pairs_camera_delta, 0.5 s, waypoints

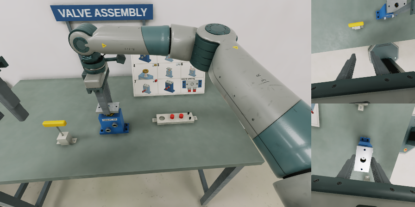R -191 11 578, 0 72 69, 7 69 -72, 50. L -354 29 350, 0 73 69, 100 -5 6, 48. Camera 558, 0 -73 -69

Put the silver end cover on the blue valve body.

R: position x=+0 y=+1 z=+0 rotation rx=-0.1 ry=+0.2 rz=-0.2 grip=-6 | L: position x=-1 y=+1 z=-1 rotation rx=+0.0 ry=-0.1 rz=+0.0
